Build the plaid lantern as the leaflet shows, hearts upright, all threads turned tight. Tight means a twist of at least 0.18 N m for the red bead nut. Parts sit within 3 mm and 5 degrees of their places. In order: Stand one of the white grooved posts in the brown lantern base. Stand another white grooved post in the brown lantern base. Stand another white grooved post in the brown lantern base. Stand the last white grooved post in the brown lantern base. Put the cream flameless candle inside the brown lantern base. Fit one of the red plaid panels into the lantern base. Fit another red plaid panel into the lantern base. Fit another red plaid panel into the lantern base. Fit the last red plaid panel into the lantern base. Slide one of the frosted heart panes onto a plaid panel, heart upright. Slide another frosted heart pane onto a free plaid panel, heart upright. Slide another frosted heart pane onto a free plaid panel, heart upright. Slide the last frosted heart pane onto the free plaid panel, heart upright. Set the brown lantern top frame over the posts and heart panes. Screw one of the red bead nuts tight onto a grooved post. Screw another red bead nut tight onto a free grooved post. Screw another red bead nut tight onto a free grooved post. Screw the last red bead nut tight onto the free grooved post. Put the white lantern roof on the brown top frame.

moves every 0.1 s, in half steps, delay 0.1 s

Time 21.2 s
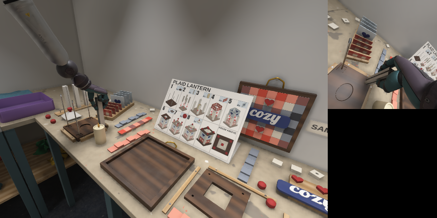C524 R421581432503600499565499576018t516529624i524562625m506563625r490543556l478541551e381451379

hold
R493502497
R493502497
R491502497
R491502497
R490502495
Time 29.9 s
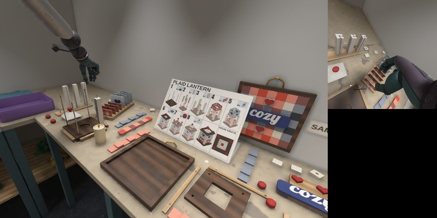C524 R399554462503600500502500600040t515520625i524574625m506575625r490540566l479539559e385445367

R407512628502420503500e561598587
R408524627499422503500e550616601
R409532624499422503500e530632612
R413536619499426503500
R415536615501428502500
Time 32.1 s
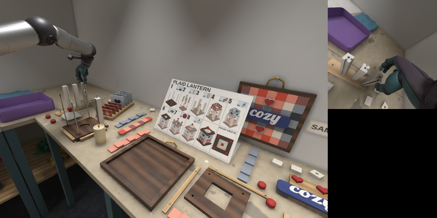C524 R367570508500600500420500560040t515520625i524574625m506575625r490540566l479539559e387497407

R499550498
R499548498
R499546498
R498542497
R498534497
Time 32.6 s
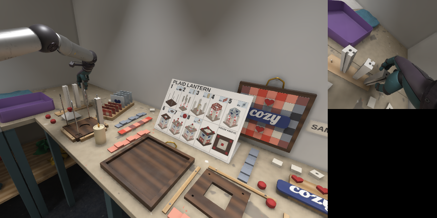C524 R367580508500600500420500560040t515520625i524574625m506575625r490540566l479539559e387503409

R498526497
hold
R501506497
hold
hold
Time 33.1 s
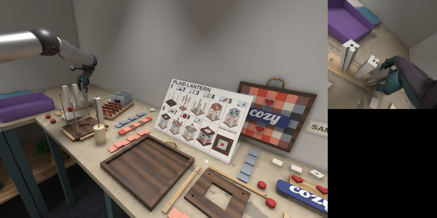C524 R367585508500600500420500560040t515520625i524574625m506575625r490540566l479539559e386506410

hold
Rt500506500i500496501m500495500
R499498496
Rt500506500i500495500m500495500
Rt500505500i500493500m500495500
Rt500505500i500493500m500495500
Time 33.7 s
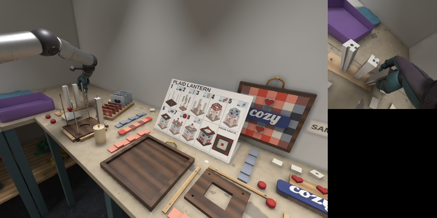C524 R367585508500600500420500560028t515526625i524569626m506569625r490540566l479539559e387506410

Rt500505500i500494500m500495500
Rt499502500i500493500m500495500
Ri500497499m500499499
Rt501509497i499495498m500497498r500500499
Rt502518494i499493497m500495497r500500497l500500497
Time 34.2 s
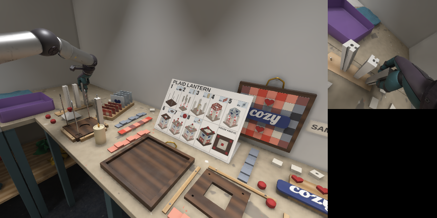C524 R367585508500600500420500560021t515527625i524563626m506564625r490540566l479539559e387506410

R501496497t503522493i498490497m500492497l501500497
R501488497t502520494r500500497
R499478496t502519494r500500497l501501498
R499464496t502518494l500500498
R499452496m499491497r500500497l500500498
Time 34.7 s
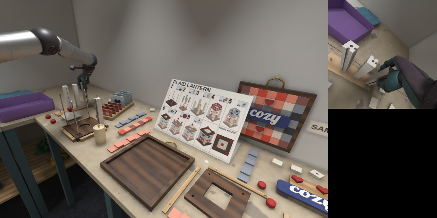C524 R367583508500600500420500560019t515530624i524563626m507564625r490540562l479540555e387505409

R501452497r500500497l500500498
R501458497
R499472496i499489496m500492497r500501498l500501498
R499482496
hold
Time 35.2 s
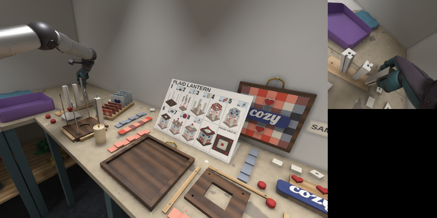C524 R367575508500600500420500560018t515530624i524563626m506564625r490540558l479540552e387501408

R501494497r499501499l500501499
hold
hold
Ri498490497r500501499
hold
hold
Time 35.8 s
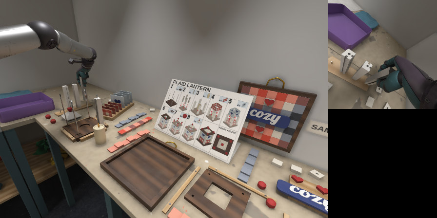C524 R367575508500600500420500560018t515530624i524563625m506564625r490542557l478542551e387500408

R512462490501510502500
R528428481501520502500
R562400467501540502500
R589394454500556500500
R611398444502568499500
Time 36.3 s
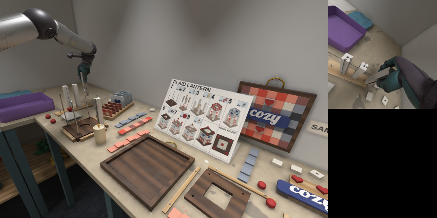C524 R372564505500600500429500570018t515530624i524563625m506564625r490542556l478542551e390491404

R619402437502576499500
R619406430502580499500
R610408423502584499500
R587418407502586499500
R559428390502588499500
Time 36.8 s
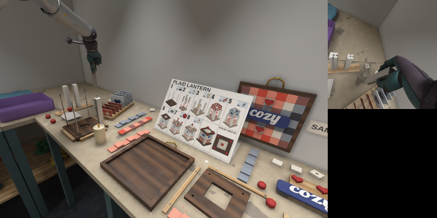C524 R395545493501600501475499597019t515530624i524563625m506564625r490542556l478542551e393464386

R526444368501590497500
R500454357501592497500t503519494i498489497r500501499
R485462352501588497500
R479466354502584499500e348434420
R481476376502570499500e384458432
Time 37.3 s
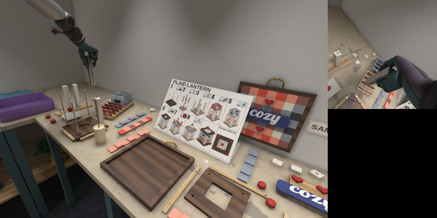C524 R399535467503600501536498593019t516530624i524563626m506564625r490543556l478542551e368441369

R484490406499554498500
R489500440497536499500
R493504464497522499500
R494504480
R497502488
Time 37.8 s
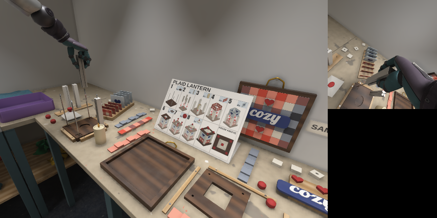C524 R397534451502600501564498577019t516530624i524563626m506564625r490543556l478542551e352435359

R497500492499502498500
hold
hold
hold
hold
R501500497501498502500
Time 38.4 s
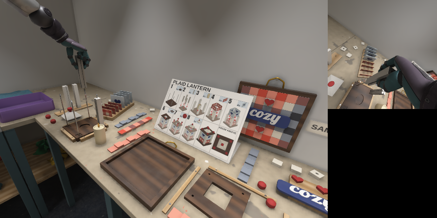C524 R396534450503600500565498576019t516530624i524563626m506564625r490543556l478542551e350435358

R502502499503496501500
R502504499504496502500
R502506499
R501506497
R499506496
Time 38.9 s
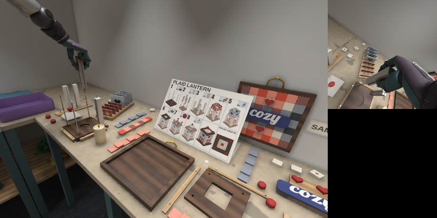C524 R397535450502600501564497577019t516530624i524563626m506564625r490543556l478542551e351435359

R499506496
R499506496
R501506497
R501506497
R501504497
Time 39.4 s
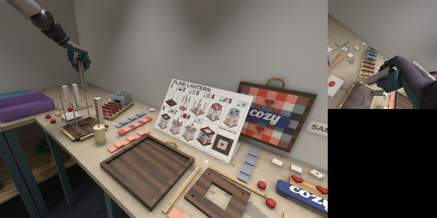C524 R396537450502600502564497577019t516530624i524563626m506564625r490543556l478542551e351435359

hold
hold
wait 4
R501514497
R501530497
R499554496
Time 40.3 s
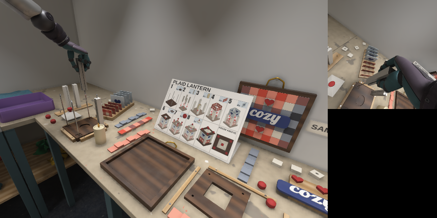C524 R397538450502600502564497577019t516530624i524563626m506564625r490543556l478542551e351435360

R501570497
R499584496
R499594496
R498600497
R499606496
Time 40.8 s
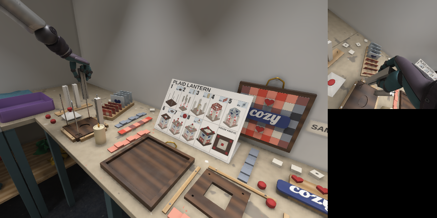C524 R397552450502600501564498577018t516530624i524563626m506564625r490543556l478542551e349440370

R501610497
R501608497
R499594498
R499574498
R498548501
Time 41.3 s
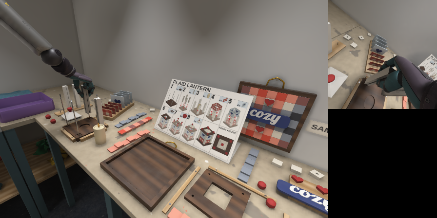C524 R397574450502600501564498577018t516530624i524563626m506564625r490543556l478542551e344452387

R499530503
R499516503
R498510501
R499506498
hold
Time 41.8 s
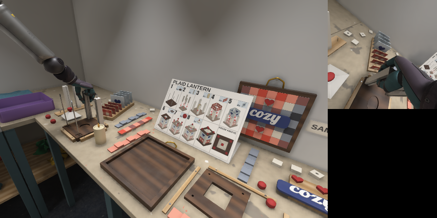C524 R397581451502600501564498577018t515530624i524563626m506564625r490543556l478542551e343458393

R499502496
hold
R500500493
R499500491
R499498491
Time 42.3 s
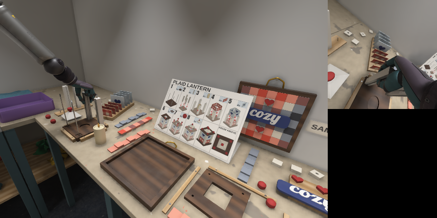C524 R397582451502600502564497577018t515530624i524563626m506564625r490543556l478542551e342458393

R501498490
R501498490
R501500490t502518495
hold
R500502493
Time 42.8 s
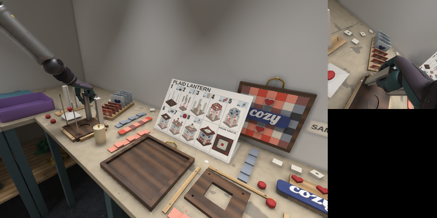C524 R397582450502600502564497577018t516531624i524564626m506564625r490543556l478542551e342458393

R499504496
R499506498
R498506501
R498506501
R498506501
hold
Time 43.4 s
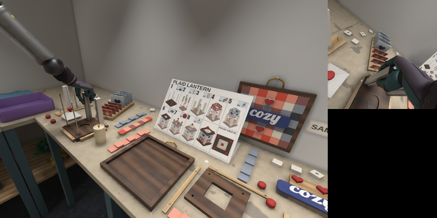C524 R397582450502600502564497577018t516531624i524564626m506564625r490543556l478542551e342458394

hold
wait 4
R499498498
R499490498
R499490503
R499492506
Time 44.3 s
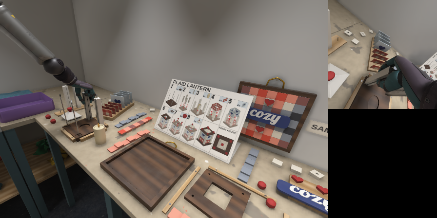C524 R397582450502600501564498577018t515530625i524563626m506564625r490543556l478542551e343458393

R499498506
hold
R498502501
R499502498
R499502496
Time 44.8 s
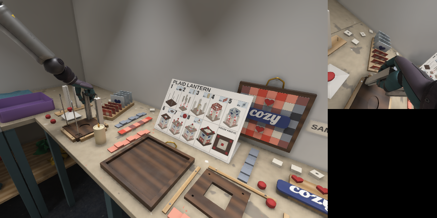C524 R397582451502600501564498577018t514530625i523562626m506564625r490543556l478542551e343458393

R501500494
R500500493
hold
R501500490
R501500490
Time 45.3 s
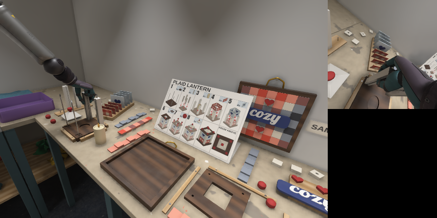C524 R397582450502600502564497577018t515530625i523563626m506564625r490543556l478542551e343458393

R502500489
R500500488
hold
R499502491
R498504497
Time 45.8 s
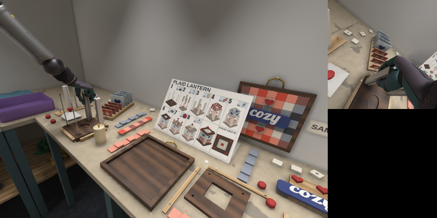C524 R397582449502600502564497577018t516531625i524564626m506565625r490543556l478542551e342458393

R498506501
R498506504
hold
hold
R498500501
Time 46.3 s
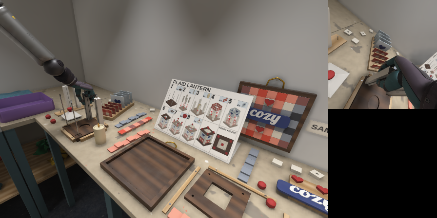C524 R397583450502600501564498577018t515531625i524564626m506564625r490543556l478542551e342459394

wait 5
Rt502509497i500494498m499496498
Rt500501500i500500501m500499500
Rt500498500i500502500m500502500
Rt500496500i499504500m501505500
Rt501490500i500511499m500511500r500499502l500499501
Rr500497503l500499503
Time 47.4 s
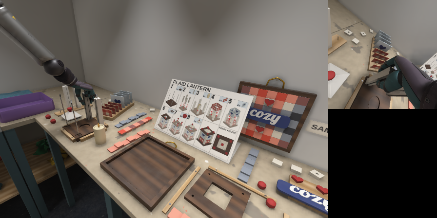C524 R396583450502600501564498577024t514527625i524566626m506566625r490543556l478542551e342459394

Ri500506499m500504500r500498506l500499503
Rt500499500r500499504l501498506
Rm500499500l500500503
Rr500501504l500500503
Rl500500502
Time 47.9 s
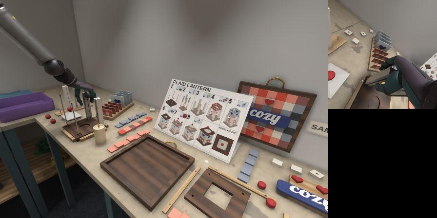C524 R396583450502600502564498577040t515519625i523574625m506574625r490540562l478539557e342459394

Rr500500502
R501490497r500500502
R501476497r500499501l501500501
R501458497
R501438497
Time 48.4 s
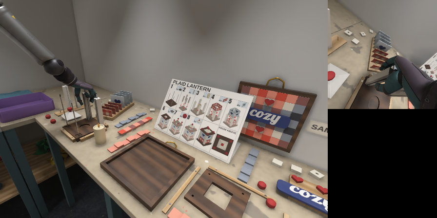C524 R397582450502600502564497577040t515520625i523575625m506574625r490541566l478539559e342458393

R501422497
R501408497
R501410497
R501420497
R501444497
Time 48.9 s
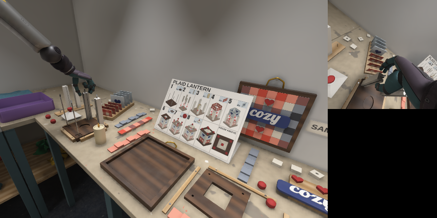C524 R397567450502600502564497577040t515520625i523575625m506574625r490540566l479539559e345448382

R501468497
R501486497
hold
hold
hold
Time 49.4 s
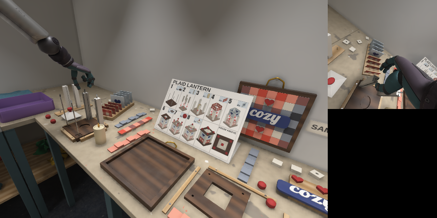C524 R397560450502600502564497577040t515520625i523575625m506574625r490540566l479539559e347444377

R474502515500524500500e445520519
R448504537498550501500e394542536
R415506560500576500500e354570550
R398504574500590500500e358586552
R390504577500600500500e380598557
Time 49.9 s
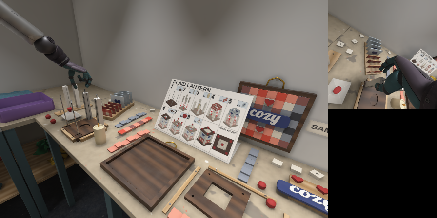C524 R389561456501600500582499557040t515520625i523575625m506574625r490540566l479539559e335449381

R387504579500604500500e407608563
R386506577500604500500e437618572
R384510575501602502500
R391510571501596502500
R401510565501588502500
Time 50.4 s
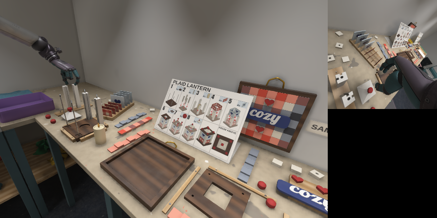C524 R366562473501600500599499489040t515520625i523575625m506574625r490540566l479539559e317470394

R415508556499578503500
R430506543499562503500
R450504530499546503500
R468502516499530503500
R483500506501518502500
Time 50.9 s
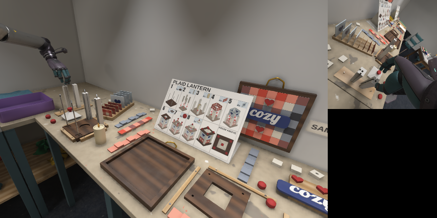C524 R351564483501600500584499445040t515520625i523575625m506574625r490540566l479539559e323493408

R492498503501510502500
hold
R497498499
hold
hold
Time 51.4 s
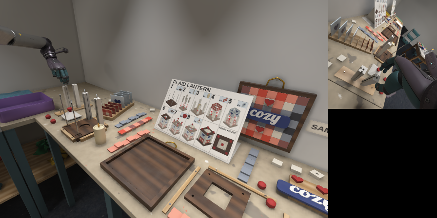C524 R349564484500600500580500440040t515520625i523575625m506574625r490540566l479539559e327499411

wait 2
R502510496
R502524496
R502538496
R502544496500498500500
R502546496
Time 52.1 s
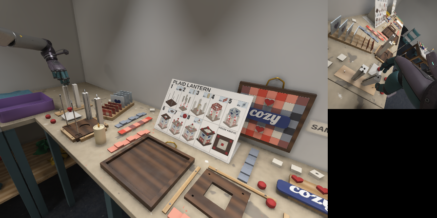C524 R349567484500600500580500440040t515520625i523575625m506574625r490540566l479539559e327500411

R501548494
R501548494
R501548494
R502546496
R502542496
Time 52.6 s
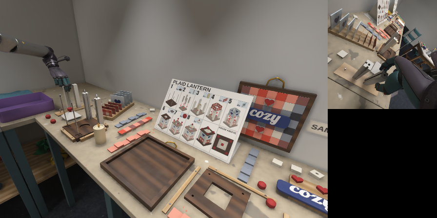C524 R349577484500600500581500441040t515520625i523575625m506574625r490540566l479539559e326505412

R501534497
R501526497
hold
hold
R499500496
